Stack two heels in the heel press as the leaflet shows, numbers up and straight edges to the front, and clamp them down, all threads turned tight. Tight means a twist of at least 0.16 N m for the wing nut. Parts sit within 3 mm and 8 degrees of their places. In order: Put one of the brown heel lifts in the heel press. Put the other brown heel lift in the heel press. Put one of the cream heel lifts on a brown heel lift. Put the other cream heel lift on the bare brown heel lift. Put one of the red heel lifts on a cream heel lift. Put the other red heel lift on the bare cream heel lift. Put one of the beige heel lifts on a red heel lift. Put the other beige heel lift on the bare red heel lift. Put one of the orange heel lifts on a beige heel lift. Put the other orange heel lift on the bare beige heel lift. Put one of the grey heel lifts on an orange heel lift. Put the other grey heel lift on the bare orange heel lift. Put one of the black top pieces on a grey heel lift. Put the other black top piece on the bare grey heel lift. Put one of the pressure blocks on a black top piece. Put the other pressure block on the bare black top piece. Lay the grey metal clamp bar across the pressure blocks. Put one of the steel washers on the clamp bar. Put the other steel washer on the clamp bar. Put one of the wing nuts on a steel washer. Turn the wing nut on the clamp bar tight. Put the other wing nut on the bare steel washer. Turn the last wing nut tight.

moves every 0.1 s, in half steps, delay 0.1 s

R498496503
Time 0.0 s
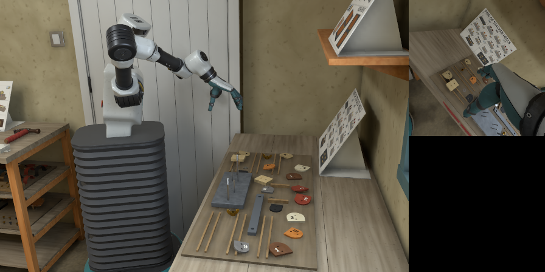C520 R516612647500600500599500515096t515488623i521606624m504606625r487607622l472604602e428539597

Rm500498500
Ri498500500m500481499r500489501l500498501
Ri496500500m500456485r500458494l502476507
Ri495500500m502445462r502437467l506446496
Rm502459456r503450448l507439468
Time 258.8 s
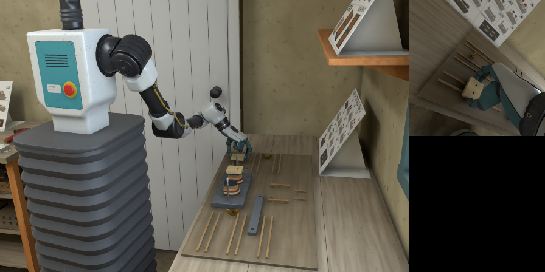C520 R530668656499600500597501474051t515513624i524580625m506580625r490541557l478541552e464612593

R497446500r499501499
R497430500
R497426498
R498432499
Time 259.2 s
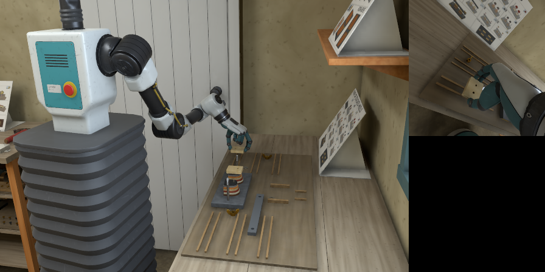C520 R530658656499600500597501474051t515513624i524580625m506580625r490542556l478542551e463612593

R498454499
R498476499
hold
hold
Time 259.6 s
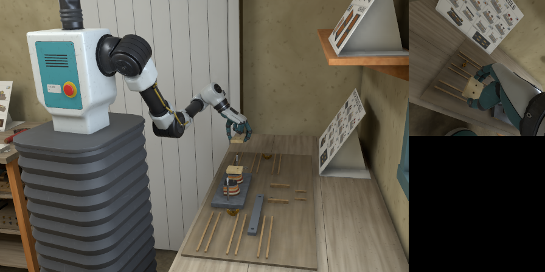C520 R530648656499600500597501474051t515513624i524580625m506580625r490542556l478542551e464612594

hold
B500501497
B501505487
B502510473
R494496501 B502516458
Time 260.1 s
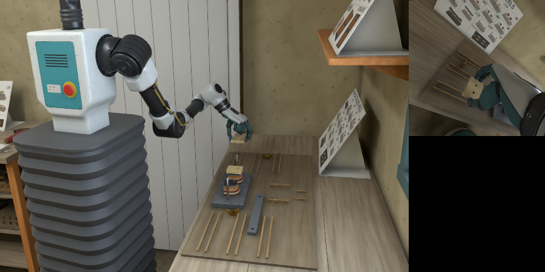C520 R531648654499600500596501473051t515513624i524580625m506580625r490542556l478542551e464612593

B503520446
B504524437
B505526430
B505527427
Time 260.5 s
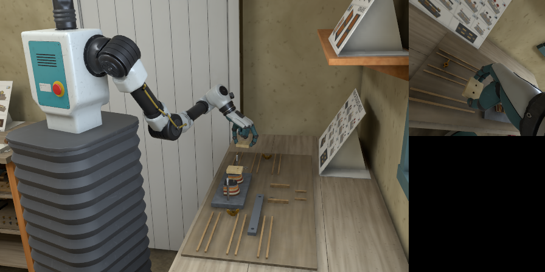C520 R536648635500600500590501456051t515513624i524580625m506580625r490542556l478542551e459612586

B505528425
B505527427
B505525433
B504522441
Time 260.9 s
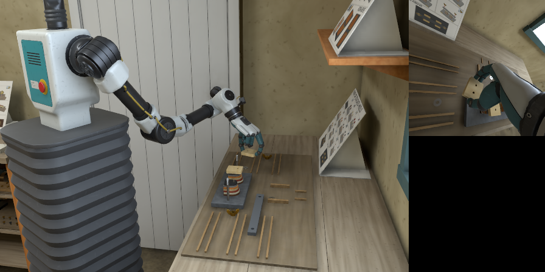C520 R539648611500600500578501437051t515513624i524580625m506580625r490542556l478542551e453612580

B503518453
B502513464
B501507479
hold
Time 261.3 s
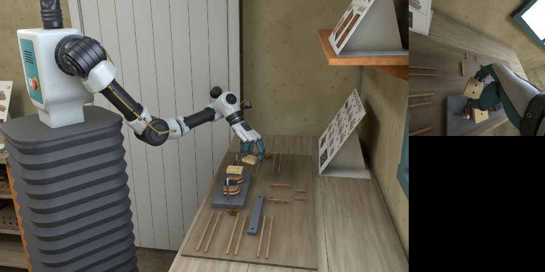C520 R538648597500600501570501428051t515513624i524580625m506580625r490542556l478542551e450612577

hold
hold
hold
hold
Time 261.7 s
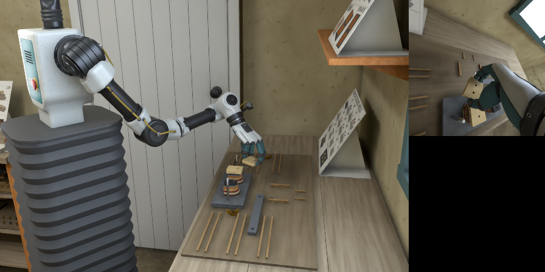C520 R539649595500600501569501427051t515513624i524580625m506580625r490542556l478542551e450612577

R485488490500492500500
R474480474500482500500
R459482454500470500500
R446488441500458500500
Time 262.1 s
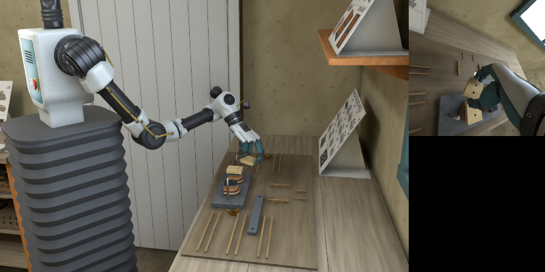C520 R536647593499600500573501432051t515513624i524580625m506580625r490542556l478542551e447614574

R437496429498450499500
R434500430498448499500
R442508440500456500500
R454514453500464500500
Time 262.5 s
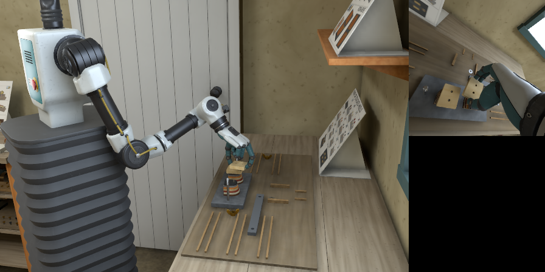C520 R524646579500600500592500460051t515513624i524580625m506580625r490542556l478542551e434624553

R472520473500478500500
R486522488500490500500
R494512498
hold
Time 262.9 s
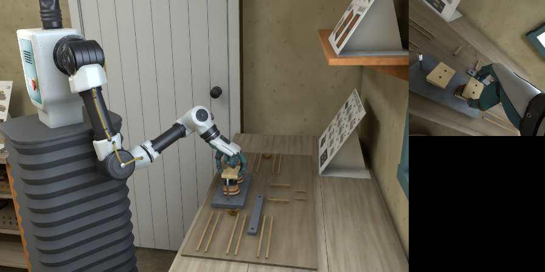C520 R517651572500600500598500478051t515513624i524580625m506580625r490542556l478542551e426625538

R500498503
hold
hold
hold
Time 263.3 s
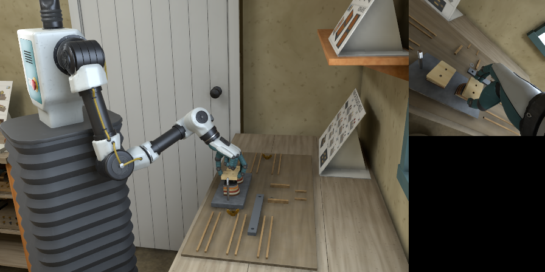C520 R517651572500600500597500478051t515513624i524580625m506580625r490542556l478542551e426625538

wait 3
R500500500
R500502500500498500500
R500506500
R500506500
R499508502
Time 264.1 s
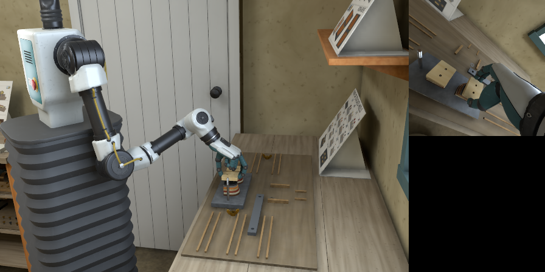C520 R518653571500600500598500479051t515513624i524580625m506580625r490542556l478542551e426625537

R499506502
R499506502
R499506502
R497506500m499493499
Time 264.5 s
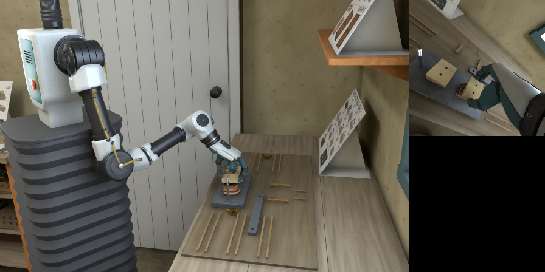C520 R518654571500600500598500479051t515513624i524580625m506580625r490542556l478542551e426625538

R497504500
hold
hold
R499498502
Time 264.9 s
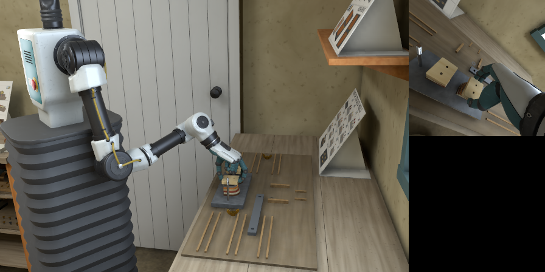C520 R518656571500600500598500479051t516513624i524580625m506580625r490542556l478542551e425625537

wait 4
R499498502
hold
hold
hold
Rt500508500i500496500m500496500
Rt501500500i500499500m500499500
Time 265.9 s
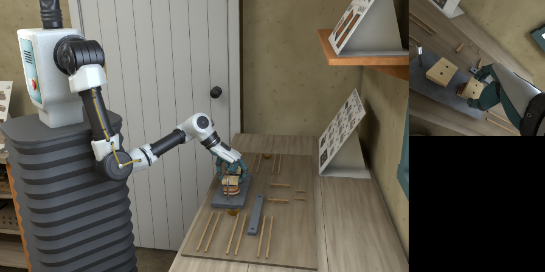C520 R518656571500600500598500479051t516513624i524580625m506580625r490542556l478542551e425625538

Rt500498500i500502500m500502500
Rt500496500i500504500m500504500
Ri500504500
Rm500503500r500500501l500500501
Rr500500503l501498503
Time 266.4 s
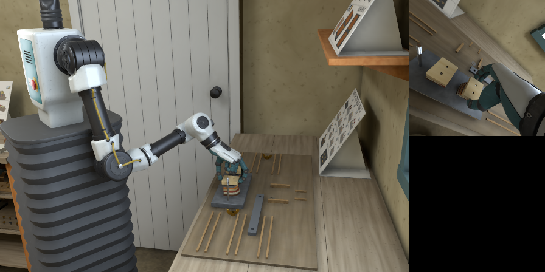C520 R518656571500600500598500479059t516509625i524584625m506583626r490542556l478542551e425625538

Rr500499503l501497504
R499496502r500498507l501497504
R499492502t500501500r500499505l500499505
R499488502l500501503
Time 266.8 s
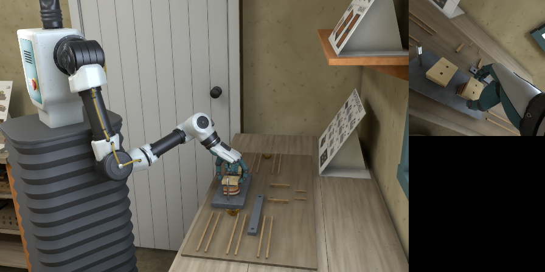C520 R518656571500600500598500479061t516509625i524584625m506585626r490541560l479539555e425625538

R499482502r500500502l500501503
R501472498r500500502
R507460490
R521454471r500500501
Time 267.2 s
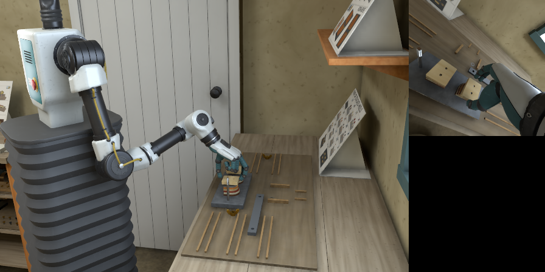C520 R518653571500600500598500479060t516509625i524584625m506585626r490541565l478539559e426625537

R535456446
R546468424
R554486413501500498500
R552512415
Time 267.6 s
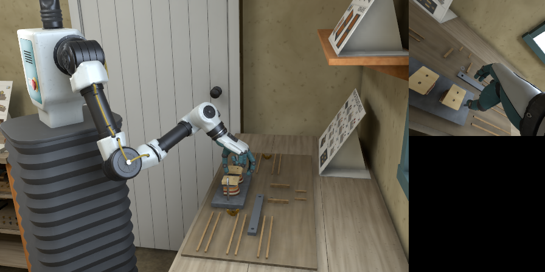C520 R526644558500600500598500479060t516509625i524584625m506585626r490541566l478539560e439615515

R543536428500502497500
R533552445
R522558464
R513554482
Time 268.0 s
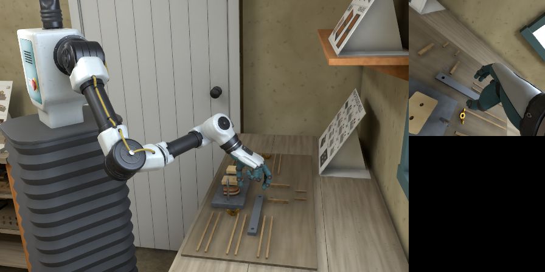C520 R535652544501600500598499478060t516509625i524584625m506585626r490541566l478539560e441609506

R506544492
R501526498
hold
hold
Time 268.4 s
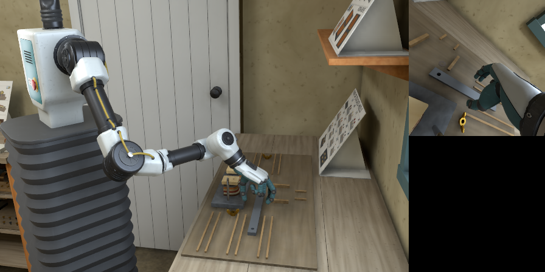C520 R536661542501600500598499478060t516509625i524584625m506585626r490541566l478539560e440611509

hold
R499498502t499511500i500488500m501488500
hold
Rt500506500i500494500m500497500
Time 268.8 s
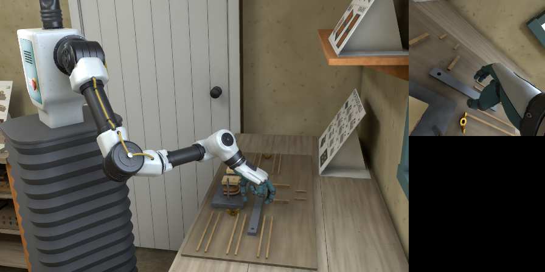C520 R536662542501600500597499478049t515515625i524578626m506578626r490541566l478539560e440611509

Rt501509498i499496499m500495498r500500499l501500499
Rt500503500i500498500m500498500r500500501l501500500
Rt500506499i500495500m500494499r500500499l500500499
Rt500498500i500501500m500501500r500500501l500500501
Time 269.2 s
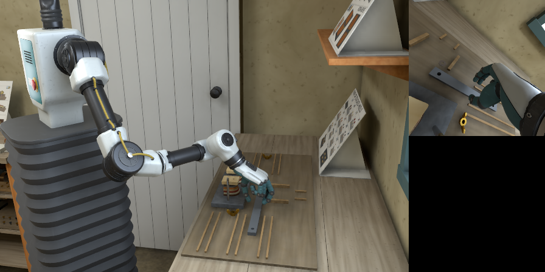C520 R536662542501600500597499478034t515523624i524571625m506572625r490540566l479539559e440611509

Rt500498500i500501500m500501500
Rm500501500
hold
hold
R500518500500500503500
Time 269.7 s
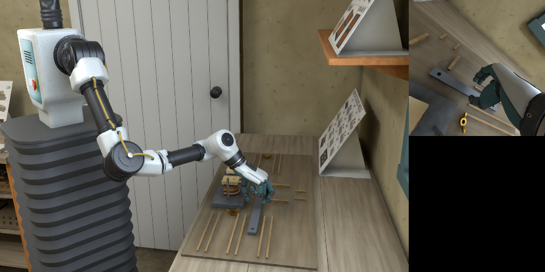C520 R536662542501600500597499478036t515521624i524573625m506573625r490540566l479539560e440611509

R502540501
R500544503
R499534502
R499520502
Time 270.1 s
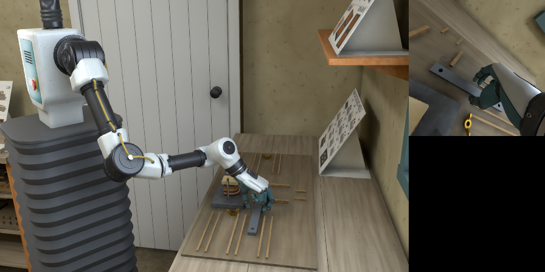C520 R537670542500600500597500478036t515521624i524573625m506572625r490540566l479539560e439614514

R499508502
hold
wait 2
Rt500505500i500495500m500496500
hold
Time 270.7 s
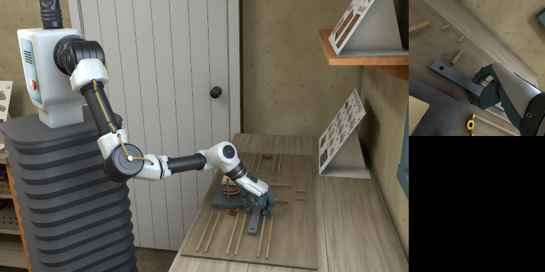C520 R537672542500600500598500478036t515521624i524572625m506572625r490540566l479539560e438615515

Ri500495500m500496500
Rt500504500i500495500m500496500
Ri500495500m500496500
Rt500503500i500498500m500496500
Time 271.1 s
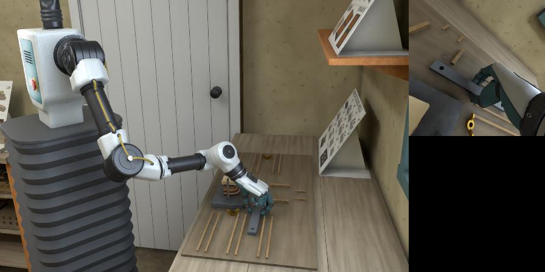C520 R537672542500600500598500478025t515527624i524566626m506567625r490540566l479539560e438615515

Rt500499500m500501500
Rt501509498i499495499m500497499r500500499l500500498
Rt502519494i499490497m499492497r500500497
Rt502526491i498487495m499489495l501500497
Ri498487496r500500497
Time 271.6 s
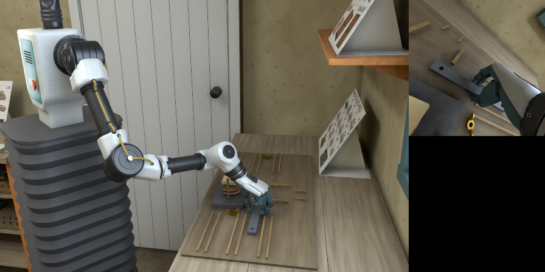C520 R537672542500600500597500478021t515528624i524564625m506565625r490540564l478539558e438615515

Ri498487496m500489496r500500497l501501497
Rr500500497
Rr500500497l500500498
Rr500500497l500500498
hold
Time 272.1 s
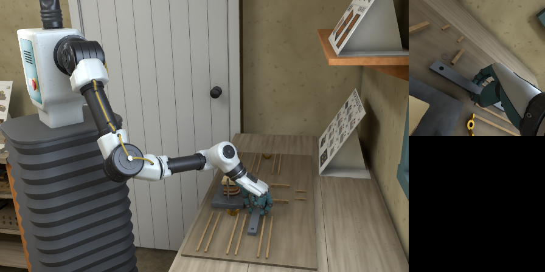C520 R537672542500600500597500478020t515529624i523564625m507564625r490540560l479540555e438615515

R499492502r500501497l500501498
R499488502
R500482503
R500470503r500501499l500501498
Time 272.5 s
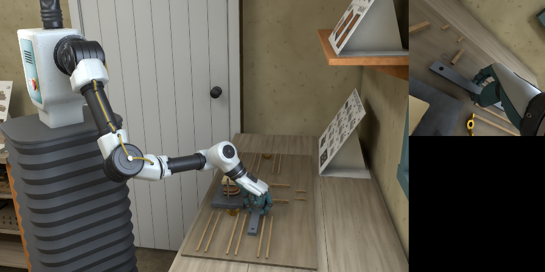C520 R537671542500600500597500478021t515529624i523564625m507565625r490541557l478541552e438615514

R499456502
R495432507
R493412517r499501499
R486400537
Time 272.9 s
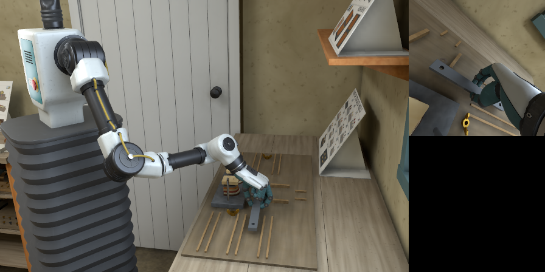C520 R537663542500600500597500478021t515529624i523564625m507565625r490542556l478542551e440612511

R478396560
R468410580
R461436597
R457462607
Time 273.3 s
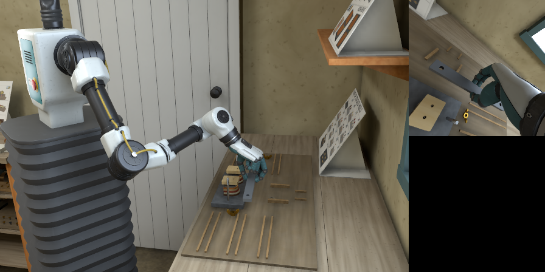C520 R531643555501600500597499478020t515529624i523564625m507565625r489543556l478542551e441616520

R458484609
R460498602
R468504585
R474508562
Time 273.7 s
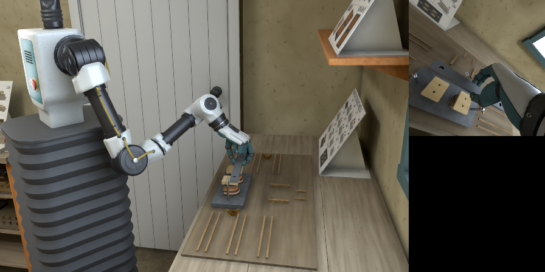C520 R524641575500600500597500478020t515529624i523564625m507565625r489543556l478542551e436623543

R484512537
R490510518
hold
hold
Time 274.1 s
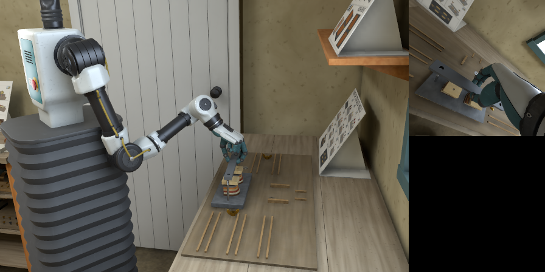C520 R521644584500600500598500478020t515529624i524564625m507565625r489543556l478542551e430625554

hold
hold
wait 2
Rt504524492m499488495
hold
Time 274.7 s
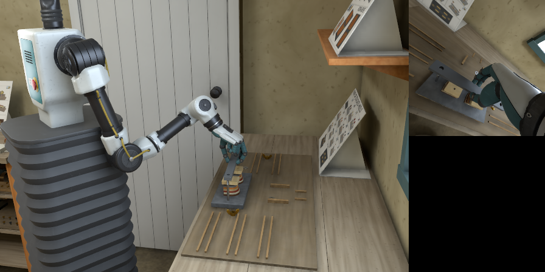C520 R520644584500600500598500478020t515529624i524564625m507565625r489543556l478542551e430625554

hold
hold
hold
R499494502494500501500
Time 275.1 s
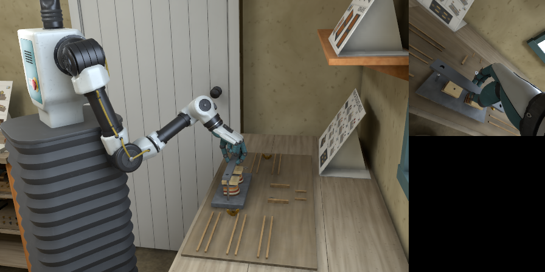C520 R520644584500600500598500478020t516529624i523564625m506564625r489543556l478542551e430625554

R498494503490502503500
R498494503492502501500
hold
R497496500
